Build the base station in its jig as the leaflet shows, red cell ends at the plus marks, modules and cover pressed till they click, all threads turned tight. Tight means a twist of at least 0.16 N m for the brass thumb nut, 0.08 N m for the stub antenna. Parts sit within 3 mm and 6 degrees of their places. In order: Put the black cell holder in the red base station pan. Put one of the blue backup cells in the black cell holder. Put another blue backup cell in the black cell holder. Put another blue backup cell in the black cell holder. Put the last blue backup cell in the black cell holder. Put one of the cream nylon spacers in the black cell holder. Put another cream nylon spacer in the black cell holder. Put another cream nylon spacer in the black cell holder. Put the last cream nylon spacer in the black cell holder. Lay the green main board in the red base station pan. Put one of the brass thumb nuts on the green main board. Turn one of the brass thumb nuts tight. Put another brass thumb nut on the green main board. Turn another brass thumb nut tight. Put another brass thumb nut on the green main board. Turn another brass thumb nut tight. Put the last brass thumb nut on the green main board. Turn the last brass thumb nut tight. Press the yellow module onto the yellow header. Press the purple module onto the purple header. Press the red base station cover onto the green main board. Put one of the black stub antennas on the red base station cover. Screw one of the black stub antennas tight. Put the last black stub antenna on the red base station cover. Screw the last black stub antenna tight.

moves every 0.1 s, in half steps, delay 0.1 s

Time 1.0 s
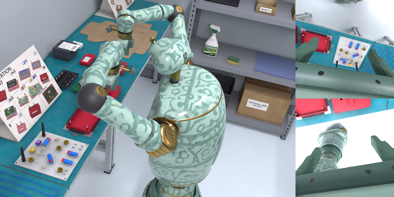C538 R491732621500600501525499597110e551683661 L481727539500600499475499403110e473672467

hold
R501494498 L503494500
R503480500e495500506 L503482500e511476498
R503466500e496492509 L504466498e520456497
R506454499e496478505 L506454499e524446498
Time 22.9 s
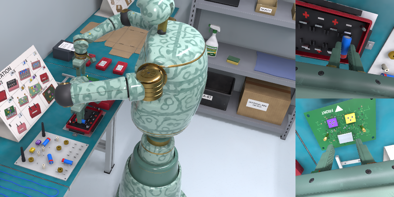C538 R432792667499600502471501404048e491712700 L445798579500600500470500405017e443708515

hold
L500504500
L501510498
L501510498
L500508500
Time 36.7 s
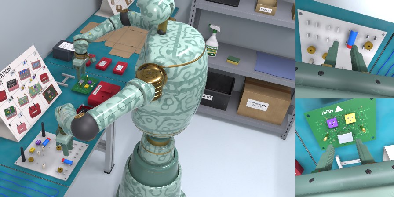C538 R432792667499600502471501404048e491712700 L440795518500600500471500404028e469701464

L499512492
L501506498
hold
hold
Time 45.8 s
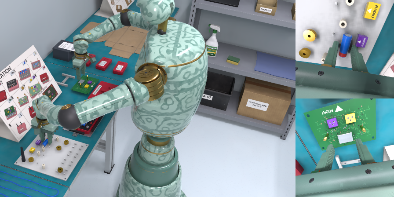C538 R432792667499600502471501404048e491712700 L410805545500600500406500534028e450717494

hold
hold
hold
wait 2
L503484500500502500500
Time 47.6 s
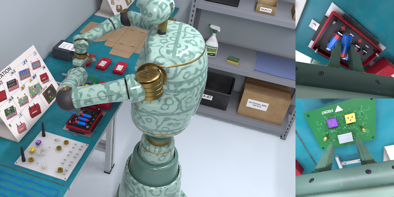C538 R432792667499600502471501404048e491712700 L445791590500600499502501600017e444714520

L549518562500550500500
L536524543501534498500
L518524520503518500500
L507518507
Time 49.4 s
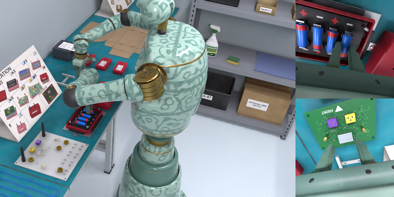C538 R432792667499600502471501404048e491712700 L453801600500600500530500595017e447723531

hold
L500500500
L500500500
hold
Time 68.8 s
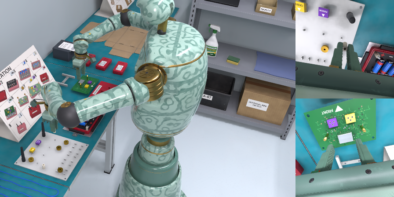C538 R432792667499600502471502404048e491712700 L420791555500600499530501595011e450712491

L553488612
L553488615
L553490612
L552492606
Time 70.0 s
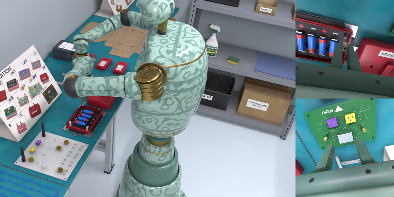C538 R432792667499600502471501404048e491712700 L445791610500600499530501595011e446716540

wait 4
L500500497
hold
hold
hold
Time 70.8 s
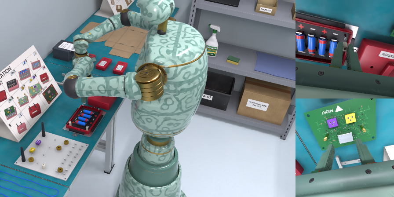C538 R432792667499600502471501404048e491712700 L445791609500600499531501595011e446717539

L492500501
L486502502
L490504503
L497508500
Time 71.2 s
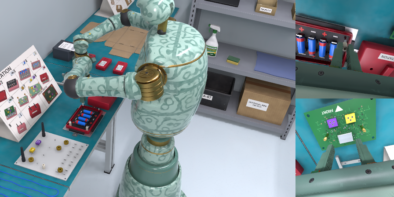C538 R432792667499600502471501404048e491712700 L443792610500600499530501595011e446717540

L500512500
L501514498
L501510498
hold
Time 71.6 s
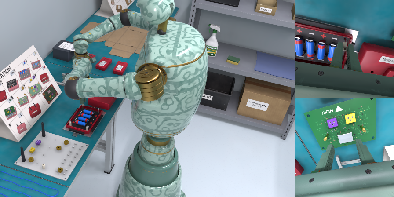C538 R432792667499600502471501404048e491712700 L443794610500600499531501595011e447719540

hold
hold
L500514500
L500526500
L501530498
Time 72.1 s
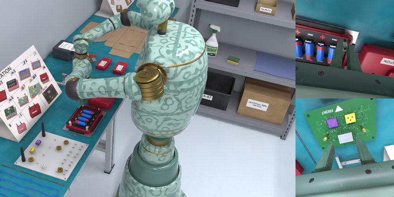C538 R432792667499600502471501404048e491712700 L443797610500600499531501595011e448721541

L501524498e505508504
L501514498
L501504498500500500510
L501500498500500500507
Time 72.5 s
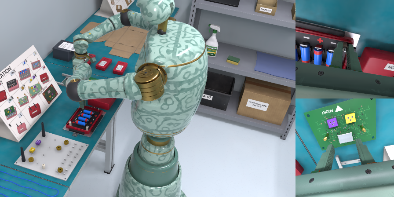C538 R432792667499600502471501404048e491712700 L443801610499600499531501595011e449722541

hold
hold
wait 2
L500482500
L500462497
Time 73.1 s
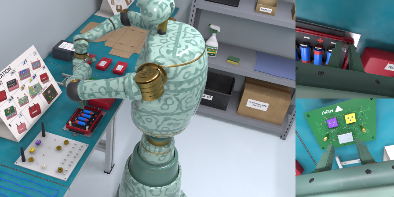C538 R432792667499600502471501404048e491712700 L443800610500600499531501595018e448721541

L496442482
L489430460
L481438427
L475456401
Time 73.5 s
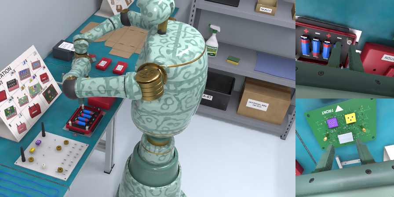C538 R432792667499600502471501404048e491712700 L441787604499600500531501595018e444713530

L472476389
L470492387
L470502385
L470508385
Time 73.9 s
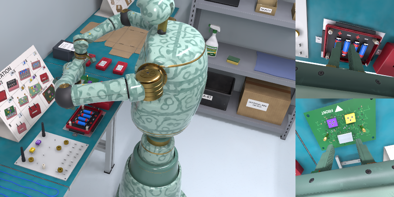C538 R432792667499600502471501404048e491712700 L435783579499600500530500595018e444710506

L469510382
L470510385498500499506
L471508386
L471508386
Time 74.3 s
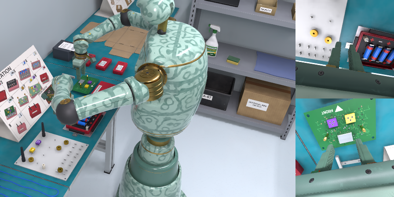C538 R432792667499600502471501404048e491712700 L428785553500600500531500595024e453710485

L470510387e543490430
L470510387e543488437
L472510396499500502500
L474512400
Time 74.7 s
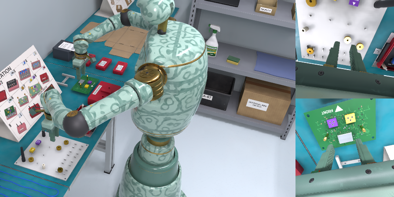C538 R432792667499600502471501404048e491712700 L421788528500600500530500595024e462708471

L477516409
L478520420
L485524442
L492522467
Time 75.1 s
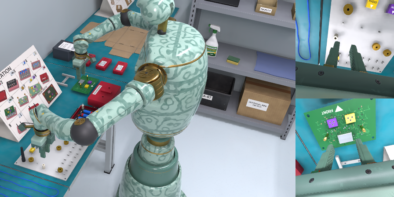C538 R432792667499600502471501404048e491712700 L416792509500600499530500595024e468709466

L497516488
L500508497
hold
L502500501
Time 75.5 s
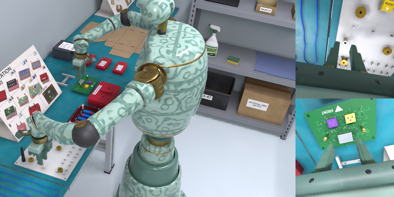C538 R432792667499600502471501404048e491712700 L416795506500600499531501595024e468710466

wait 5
L502500501
hold
hold
hold
L502514501
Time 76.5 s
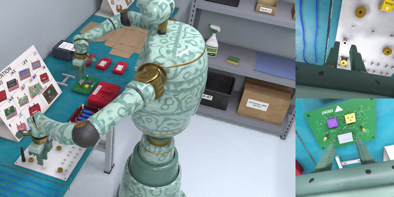C538 R432792667499600502471501404048e491712700 L416795507500600499531501595024e468710466

L502530501
L502534501
L500528500
L501514498
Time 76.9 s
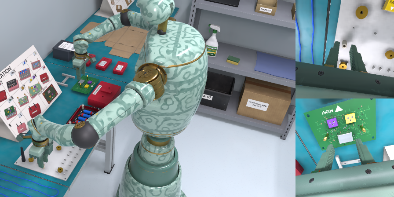C538 R432792667499600502471501404048e491712700 L416801507500600499531501595024e467713468

hold
hold
L500500500500498500476
hold
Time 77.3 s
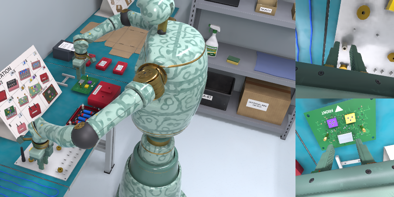C538 R432792667499600502471501404048e491712700 L416802507500600499531501595024e467713468

L502500501500500500500
hold
hold
hold
L505482504
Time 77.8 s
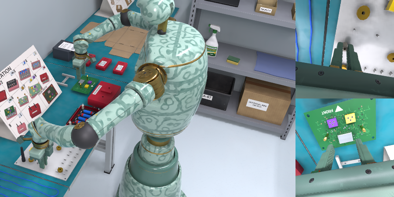C538 R432792667499600502471501404048e491712700 L416803507500600499530501595011e467713468

L509466514
L521460542
L537462571e487482508
L551468593
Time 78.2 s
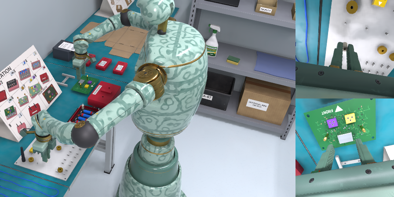C538 R432792667499600502471501404048e491712700 L419796514500600499530501595011e467711467

L557478605
L559486609
L559488609
L561490610
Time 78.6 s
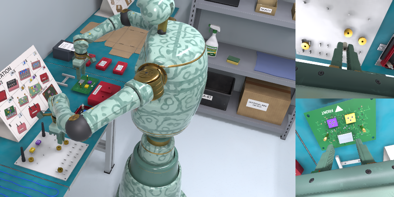C538 R432792667499600502471502404048e491712700 L433791540500600499530501595011e459711477

L559492609
L559492609
L559490609
L561490610
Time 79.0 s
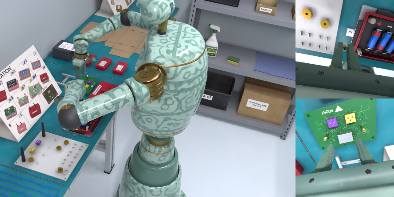C538 R432792667499600502471502404048e491712700 L445789562500600499530501595011e451713490

L559490609
L556492604
L554494600
L551500591503500500500
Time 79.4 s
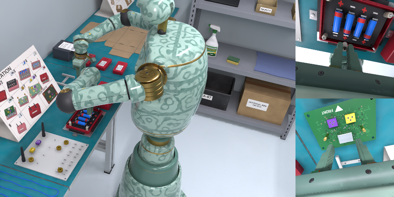C538 R432792667499600502471501404048e491712700 L457788586500600498530502595011e444715514

L545504582
L532512558
L522516538
L510514517
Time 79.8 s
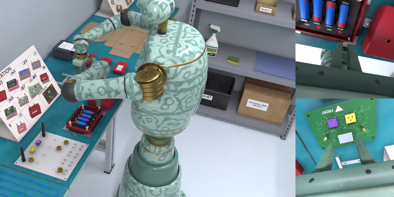C538 R432792667499600502471501404048e491712700 L466789601500600499530501595011e445717533

L502508504
hold
hold
hold
L494502501
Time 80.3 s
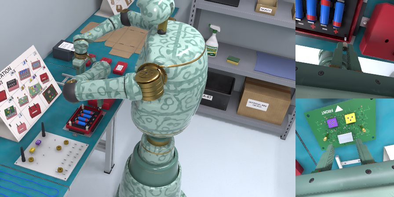C538 R432792667499600502471501404048e491712700 L467791603500600500530500595011e446719535

L488504503
L490504503
L497506500
L500512500
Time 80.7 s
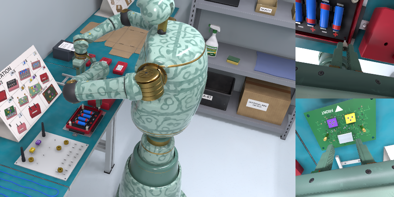C538 R432792667499600502471501404048e491712700 L465792603500600500530500595011e446720535

L501516498
hold
L500502500
hold
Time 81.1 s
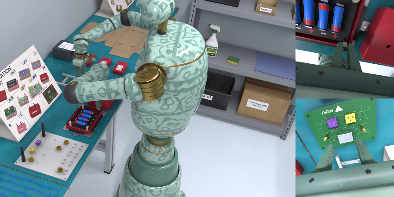C538 R432792667499600502471501404048e491712700 L465794603500600500530501595011e447721535

hold
L501514498
L501528498
L502528501
